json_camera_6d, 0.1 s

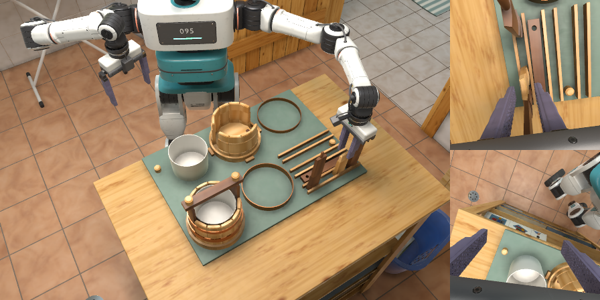R -316 -200 1388, 3 58 81, 71 -58 39, 128. L 404 1 1379, 3 58 81, -51 -69 51, 33. Base. Camera 1282, -2 -58 -81
{"right": {"position": [-0.316, -0.200, 1.388], "rotation": [-0.704, -0.567, 0.428, 0.710, -0.583, 0.395], "gripper": 0.128}, "left": {"position": [0.404, 0.001, 1.379], "rotation": [-0.860, 0.427, -0.278, -0.509, -0.690, 0.515], "gripper": 0.033}, "base": [0.000, 0.000, 0.000]}

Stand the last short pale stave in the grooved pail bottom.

{"right": {"position": [-0.316, -0.200, 1.388], "rotation": [-0.704, -0.567, 0.428, 0.710, -0.583, 0.395], "gripper": 0.128}, "left": {"position": [0.404, 0.014, 1.396], "rotation": [-0.861, 0.426, -0.278, -0.508, -0.690, 0.515], "gripper": 0.033}, "base": [0.000, 0.000, 0.000]}
